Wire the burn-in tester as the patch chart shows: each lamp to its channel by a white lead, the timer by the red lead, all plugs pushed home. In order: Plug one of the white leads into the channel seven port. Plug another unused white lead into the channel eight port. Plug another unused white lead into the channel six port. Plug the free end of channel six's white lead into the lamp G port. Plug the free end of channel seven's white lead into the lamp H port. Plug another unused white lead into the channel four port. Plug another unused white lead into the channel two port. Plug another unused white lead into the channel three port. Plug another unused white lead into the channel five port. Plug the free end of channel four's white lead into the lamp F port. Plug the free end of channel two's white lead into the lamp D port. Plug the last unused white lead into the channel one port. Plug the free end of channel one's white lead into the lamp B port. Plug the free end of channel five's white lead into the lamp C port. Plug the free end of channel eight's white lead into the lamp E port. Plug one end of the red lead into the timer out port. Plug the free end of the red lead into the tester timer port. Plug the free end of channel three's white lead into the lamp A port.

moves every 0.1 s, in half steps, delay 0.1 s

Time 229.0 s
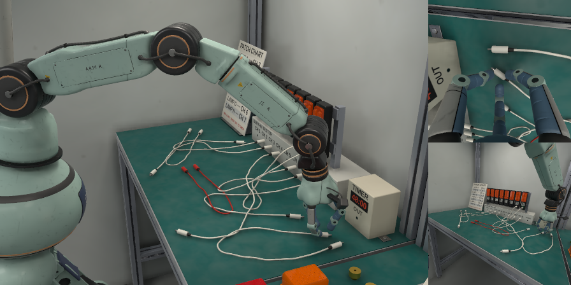C523 R561668494518598505402518508024t500480646i517510647m483510647e479558503

hold
hold
hold
R498506499
R497512498502500501500
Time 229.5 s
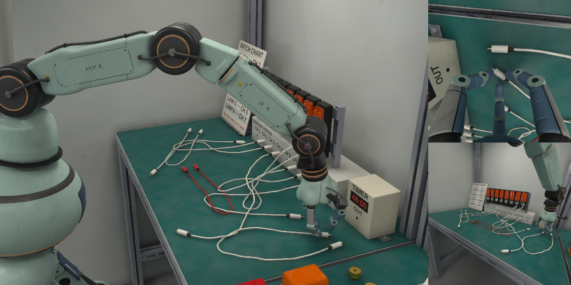C523 R561669494518598505402518508024t500480646i517510647m483510647e479558503

R497514498
R498512499
R503508499
R507504500
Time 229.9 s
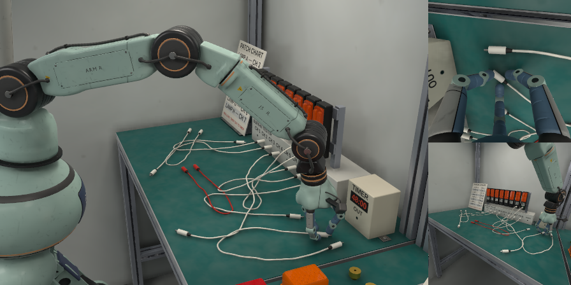C523 R561671493518598506402517508023t500481646i517510647m483510647e479559503

R507506500
R507506500
R506506499t500499501
hold
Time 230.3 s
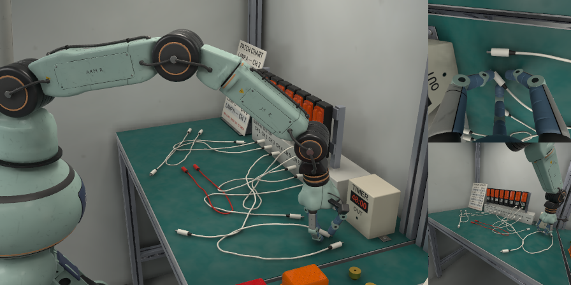C523 R563672493518598506402517508023t500481646i517510647m483510647e480561503

Rt500498501
Rt500498501i495497500m504498500
hold
Ri495497500m504497500
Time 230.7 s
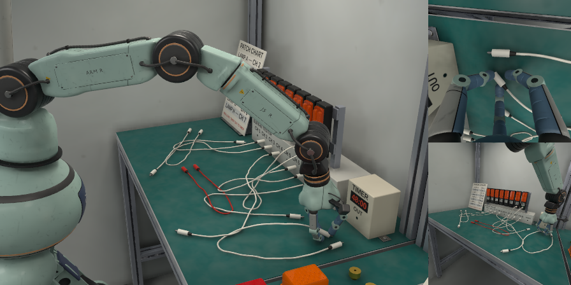C523 R563672493518598506402518508021t500481646i515509647m484509647e480562502

Ri495496500m501500500
Ri495497500
Ri495497499
Rt500499500i498499499m503499499
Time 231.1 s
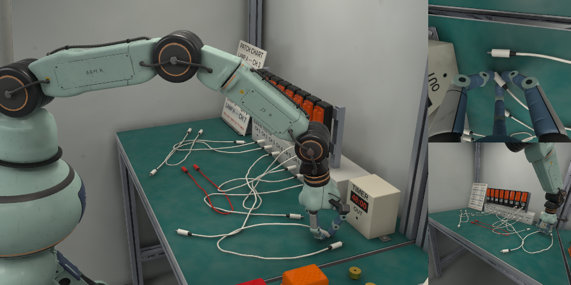C523 R563672493518598506402518508016t500481646i510506648m484509647e480562502

Rt500505498i492495495m510495495
hold
hold
R497500501t500505498i491495495m509495496
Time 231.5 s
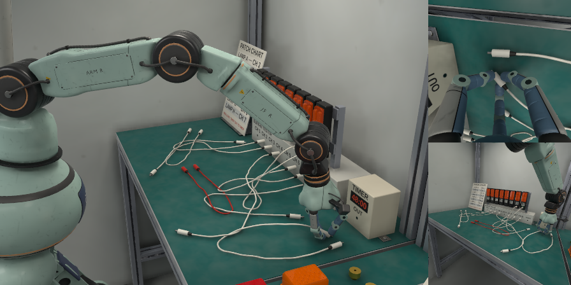C523 R563672493518598506402518508014t500482645i509505647m486508646e480562502

R497494501t500506498i490495494
R500490500t500507498i489495494m510494495
R500488500t500507498i487495493m511494495
R500490500i486495492m513494493
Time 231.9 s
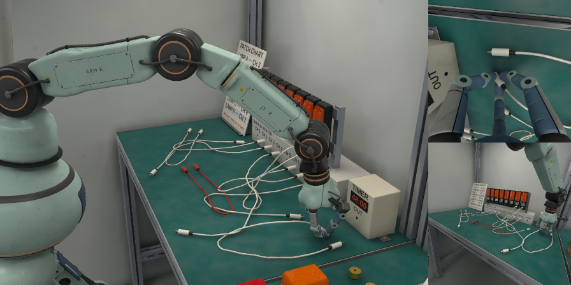C523 R562670493518598506402517508010t500485645i509503646m487507646e479560503

Rt500506497i486495492m514493492
Ri485495491m515493492
Rt500507496i483495490m516493491
Rt500507496i482495489m517492490
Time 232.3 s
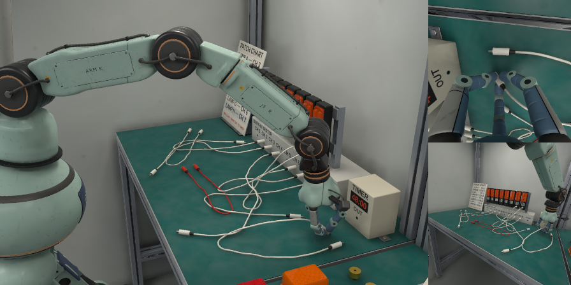C523 R562669493518598506402517508009t500486644i509503646m487506646e479560503

Rt500508496i481494488m518491489
Ri480494488m519491489
Rt500509496i479494487m520490488
Rt500509495i478494486m521490487
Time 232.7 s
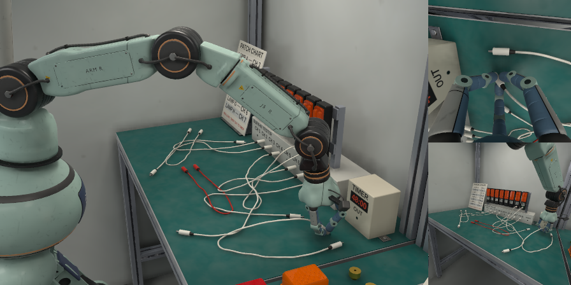C523 R562669493518598506402517508008t500487644i508503646m487506646e479560503

Rt500510495i477493485m522489486
R494492499499502502500t500511494i476493484m523489485
R482474496i475492483m524488484
R463450498500502504500t500512493i474492482m525488483
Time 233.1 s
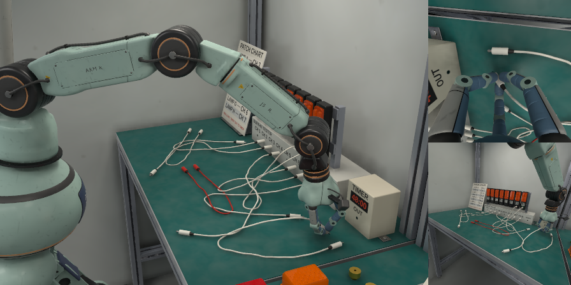C523 R561667493517598505402517509007t500488644i508503646m487506646e478556503

R441426503499500506500i473492481m526488482
R427418515497496505500t500513493i472492480m527487481
R420422530492490502500i471491479m528487480
R418434545488484497500t500513493i470491478m529486479
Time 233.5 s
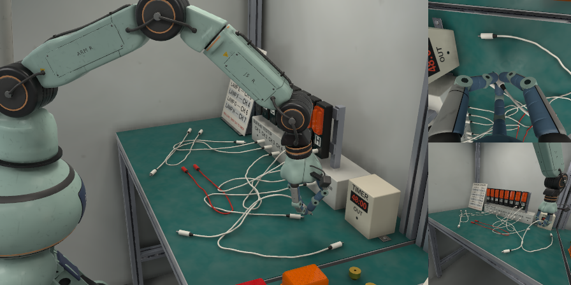C523 R546651496516599503401515505007t500489643i508503646m487507646e469534506

R419446558487480494500t500514492i469490477m530485478
R422454572487474490500i469490476m531485477
R425464583487470483500t500515491i468490474m531484475
R427474591492470476500m532484474
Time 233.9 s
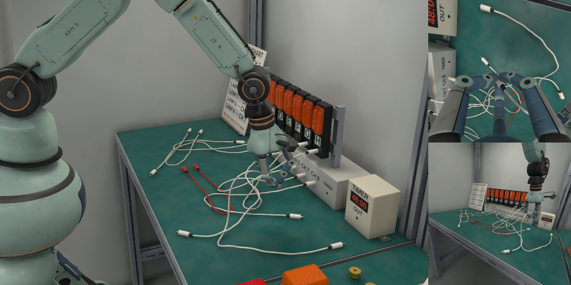C523 R532641508523597497403523489006t500489643i507503645m488507646e459518514

R437486593496470469500i467490473
R447496592500474462500
R456506593507480459500
R464514603510486461500
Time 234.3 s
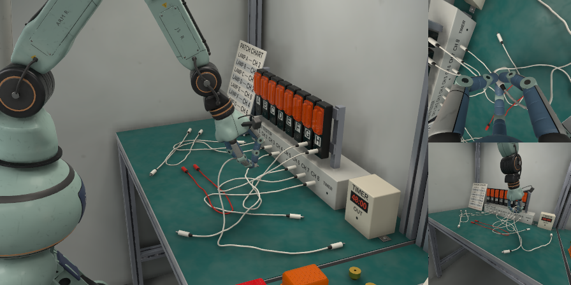C523 R519638527547588502416545469006t500489643i507503645m488507645e447507522

R475522619512486465500t500514492
R489534623513488468500
R507548620509490470500
R529556612504490472500
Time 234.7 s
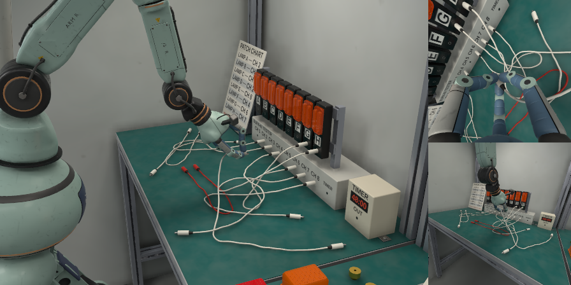C523 R516645556569571514436569467006t500489643i507503645m488507645e452515538

R549564603497488470500t500513493i466491473
R563570591495490471500
R578574579495494471500
R581568563498498473500
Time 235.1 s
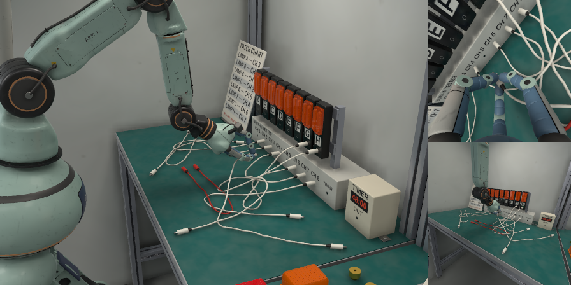C523 R527657574580558517452578461006t500489643i507503645m488507645e460531551

R574558544501500479500
R559542527502502485500
R536524513t500512493i465491472m532485475
R518512504502500497500t500517489i470484474m530483476
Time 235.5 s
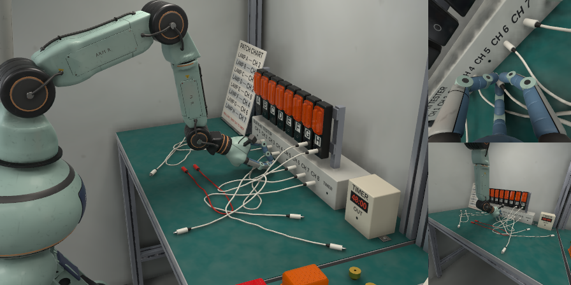C523 R540667583587546517463584461006t500489643i507503645m488507645e467552558

hold
hold
Rt500515491i472488478m528484479
Rt500510495i478492485m521487486
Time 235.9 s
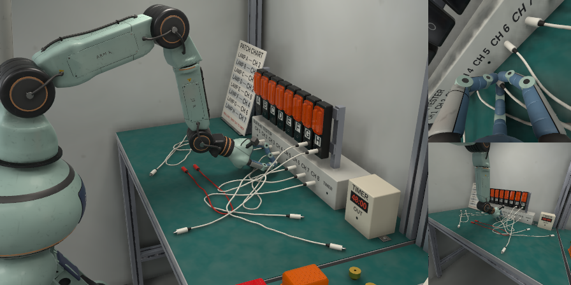C523 R542668583587545517464585461005t500489643i508499645m489508645e468555558

hold
Rm520486486
hold
R502498501500502500500
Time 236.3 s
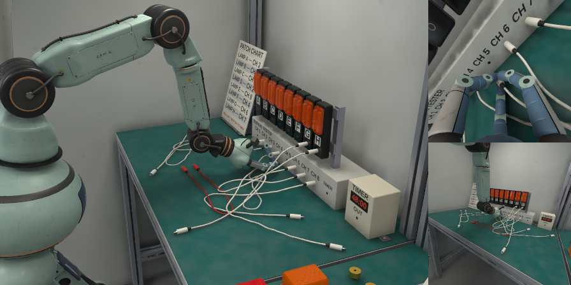C523 R542668583587545517464585461006t500489643i509498645m490508645e468555558

R511496502500508500500
R518492502500514500500
R518494504500518500500
R518494509500518500500
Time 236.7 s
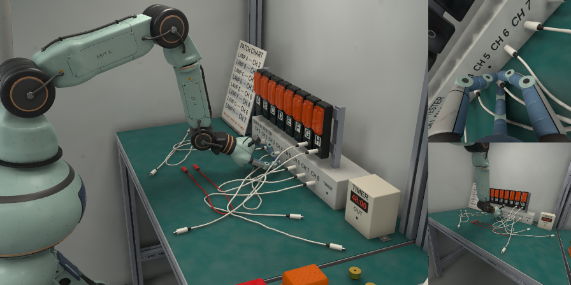C523 R545667583589545509460585465006t500489643i509498645m490508645e467555560

R514498508
R511500505500504500500
R512500503
R510500504
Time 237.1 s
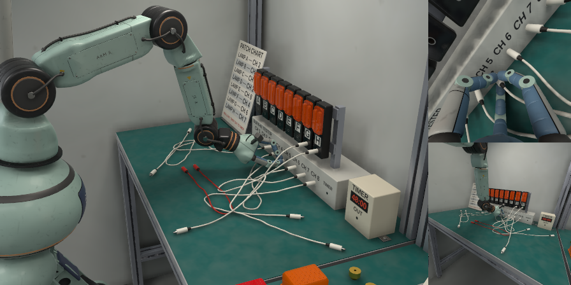C523 R548667584589546505458585467006t500489643i509498645m490508645e466556562

R510500504
R513500506t500512493i475492483m521485484
R517502506t500514492i472491480m524483482
R519504507t500516491i470489477m526481479
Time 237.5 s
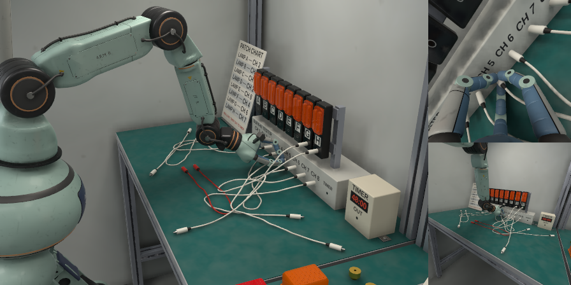C523 R549667584589546505458585467006t500490642i509498645m491510645e467557562

R521502508t500516490i469489475m527480477
R519504507
R517504506t500514492i470492477
hold
